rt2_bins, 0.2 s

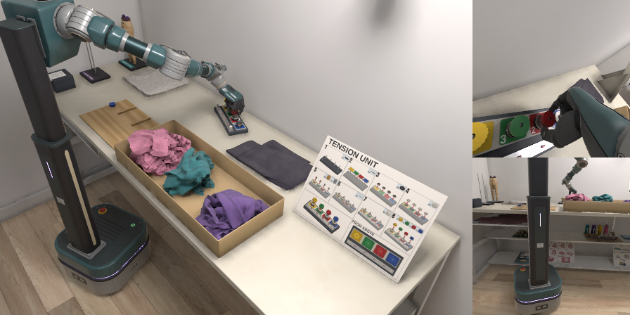R 509 -530 872, -1 -1 -100, 16 -99 0, 20, tips 15 22 124, 15 70 126, 6 44 65, -10 42 58, -22 41 52. Base. Camera -909 -1329 1827, 70 39 -60, 49 -87 0

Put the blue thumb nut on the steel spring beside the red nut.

0 128 129 135 128 128 128 186 128 124 128 128 133 128 128 128 131 128 128 131 128 127 131 128 128 128
